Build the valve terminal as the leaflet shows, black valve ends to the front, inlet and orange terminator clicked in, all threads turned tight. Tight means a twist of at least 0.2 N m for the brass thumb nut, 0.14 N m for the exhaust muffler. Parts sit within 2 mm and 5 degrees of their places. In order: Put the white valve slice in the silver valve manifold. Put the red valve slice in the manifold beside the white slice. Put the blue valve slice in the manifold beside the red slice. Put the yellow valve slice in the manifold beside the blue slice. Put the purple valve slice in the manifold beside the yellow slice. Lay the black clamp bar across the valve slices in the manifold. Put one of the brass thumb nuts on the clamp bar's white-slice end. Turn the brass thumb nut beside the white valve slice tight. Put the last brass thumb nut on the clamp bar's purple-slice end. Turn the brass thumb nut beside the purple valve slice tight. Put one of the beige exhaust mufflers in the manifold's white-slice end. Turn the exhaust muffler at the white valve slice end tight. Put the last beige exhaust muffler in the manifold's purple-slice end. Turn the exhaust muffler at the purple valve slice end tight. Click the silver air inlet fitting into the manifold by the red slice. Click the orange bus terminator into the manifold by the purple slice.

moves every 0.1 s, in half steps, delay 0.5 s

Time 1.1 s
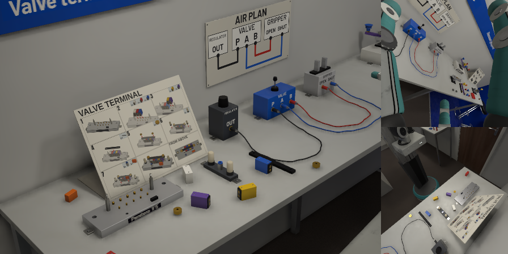C526 R636624578468510594595497533158t500410647i585472647m553573647r447573647l415472647e621537468

hold
B502501499
B509505498
B518510496
B527514494
R489500502 B535518492
B542521490
B547524489
B551526488
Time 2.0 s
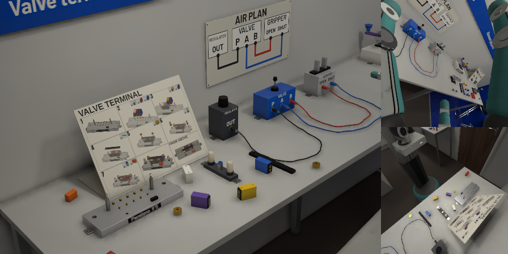C526 R635624578468510594595497532158t500410647i585472647m553573647r447573647l415472647e620537468

B554527487
B555528487
B555528487
B553527488
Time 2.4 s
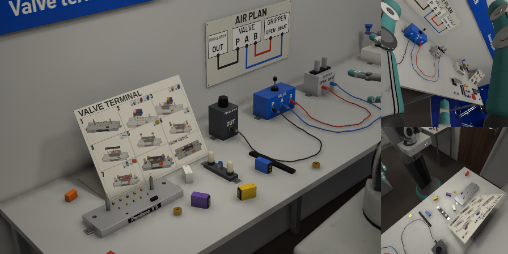C526 R620624583471510595595497530158t500410647i585472647m553573647r447573647l415472647e605537473

B549525488
B544522489
B538519491
B531516493
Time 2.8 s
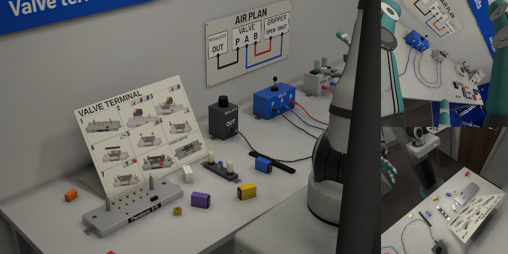C526 R600624591475510596597497526158t500410647i585472647m553573647r447573647l415472647e581537481

B523512495
R504498496 B514507497
hold
hold
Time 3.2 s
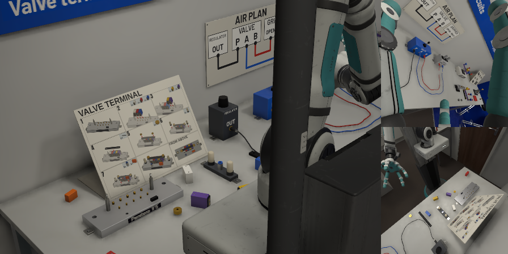C526 R582624598478510597597497522158t500410647i585472647m553573647r447573647l415472647e559537489

hold
hold
hold
hold
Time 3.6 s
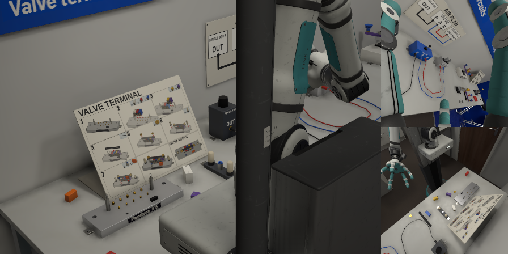C526 R575624601479510597598496521158t500410647i585472647m553573647r447573647l415472647e549537493

hold
hold
hold
Ri505498498l495498498
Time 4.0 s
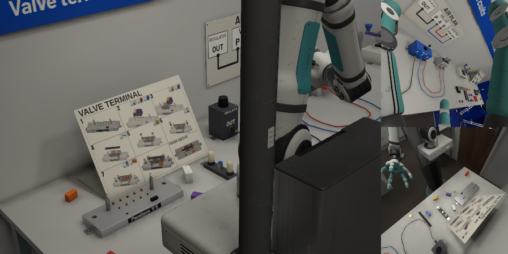C526 R576624601479510597598497521158t500410647i585472647m553573647r447573647l415472647e549537493

Ri514496493l486496493
Ri518494490l482494490
Ri520494486l480494486
Ri516495488l484495488
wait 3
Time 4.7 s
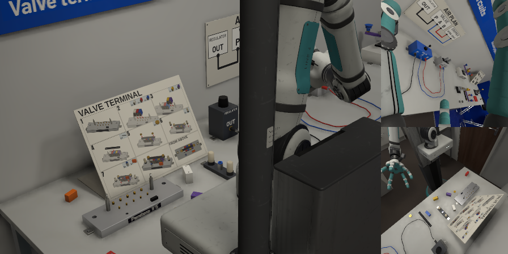C526 R576624601479510597598497521158t500410647i594470643m553573647r447573647l406470643e549537493

hold
R498508500e500508500
R498522500e500524500
R500536500e500536500
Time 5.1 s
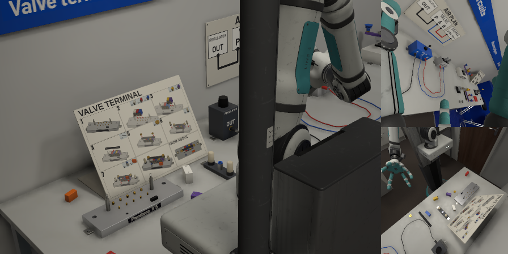C526 R576624601479510597598497521158t500410647i613464629m553573647r447573647l387464629e549537493

R500546500e504544504
R500552498e507546509
R500546498e504542504
R500538500e500540500
R498536500e498540498
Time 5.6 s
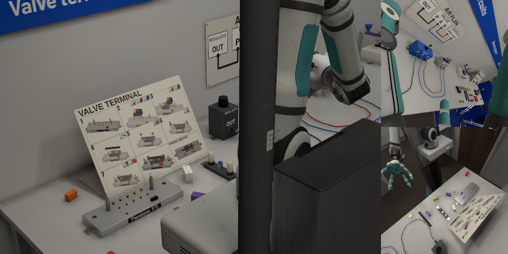C526 R576627601479510597598497521158t500410647i613463629m553573647r447573647l387463629e549539494

R498540500e498540500
R500540500e500540500
R500540500e500540500
R500538498e498540498
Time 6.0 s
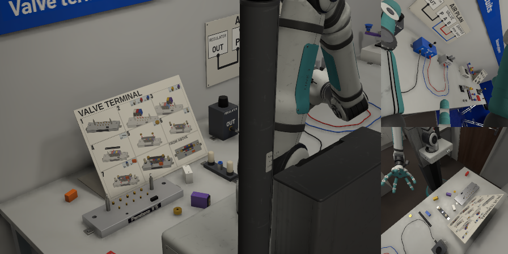C526 R576637601479510597598497521158t500410647i613463629m553573647r447573647l387463629e550549495

R498532498e494538494
R498520500e491532489
R498508500
hold
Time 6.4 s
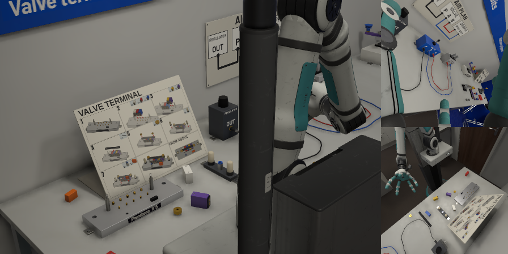C526 R576646601479510597598497521158t500410647i613463629m553573647r447573647l387463629e550558495

hold
hold
hold
E503500
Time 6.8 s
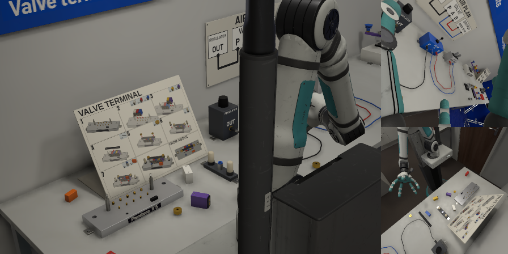C526 R576653601479510597598497521158t500410647i613463629m553573647r447573647l387463629e549566494

E517501
E536502
E545502
E536501
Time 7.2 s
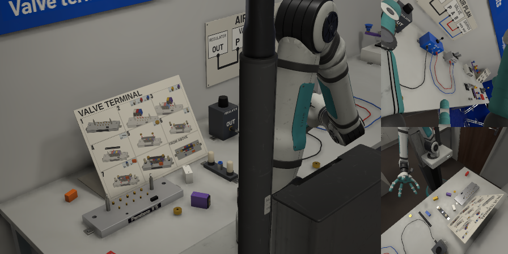C526 R576653601479510597598497521158t500410647i613463629m553573647r447573647l387463629e549566493

hold
hold
hold
hold
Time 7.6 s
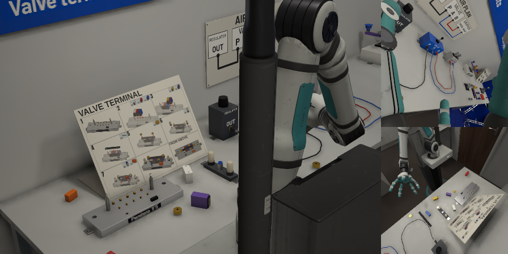C526 R576653601479510597598497521158t500410647i613463629m553573647r447573647l387463629e549566493

hold
hold
R491502504498496500500t500501500m499499500r501499500
R479506511496490501500t500505500m497496500r503496500
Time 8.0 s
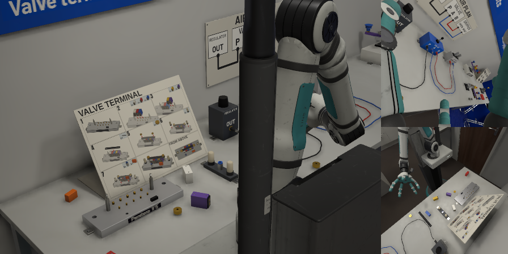C526 R576653601479510597598497521158t500410647i613463629m553573647r447573647l387463629e549566493

R458512518494482500500t500508500m495494500r505494500
R440516526490474499500t500510500m494492500r506492500
R418522530484464498500t500510500m494492500r506492500
R403526533480456497500t500508500m494491500r506491500
R394530526476452496500t500506500m494491500r506491500
R391532522473450493500t500505500m494491500r506491500
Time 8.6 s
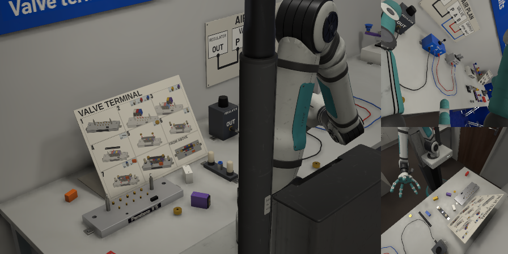C526 R573654602476511596597497525158t500412647i613463629m552571647r448571647l387463629e549566494

R391536513471450486500t500506500m494491500r506491500
R391540507470448482500t500507500m494491500r506491500
R394544502469446477500t500508500m493491500r507491500
R400550497468446471500t500508500m493491500r507491500
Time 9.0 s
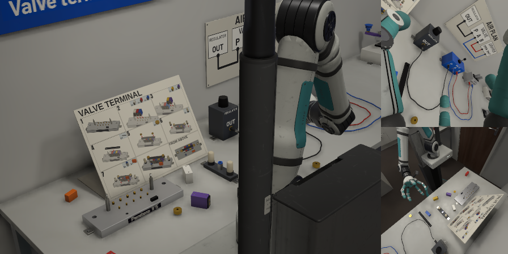C526 R556659608453522585587500549135t500424647i613464629m544561647r456561647l387464629e549568500

R406558496471448461500t500508500m493491500r507491500
R412566498475448454500t500508500m493491500r507491500
R420574504480450449500t500508500m497496500r503496500
R429582513485452445500t500509500m497496500r503496500
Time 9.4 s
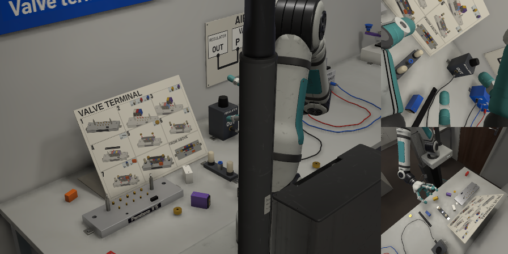C526 R531668611428543555564507577113t500432647i613464629m537550647r463550647l387464629e547571509

R438582523494458445500t500510500
R447578530503466449500t500501499m499498499r501498499
R458568528509474459500t500508498i499500501m495492498r505492498l501500501
R467554525510480470500t500502500i500500499m500499500r500499500l500500499
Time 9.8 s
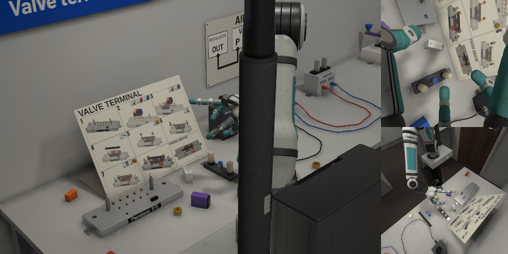C526 R508684610434574508528514595086t500443647i613464629m528539647r472539647l387464629e538578525

R477536517507488481500t500504500
R485522511505492489500t500504500i500500499m499499500r501499500l500500499
R492514506504496493500t500502500i504499496m501502500r499502500l496499496
R493508504503498495500i504499496l496499496
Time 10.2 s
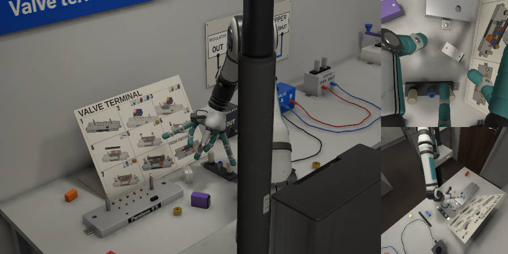C526 R497701614464593491505512599076t500451647i613464629m526537647r474537647l387464629e527586535

R498504501i504499496m501502500r499502500l496499496
Ri504499496l496499496
hold
Ri504498496l496498496
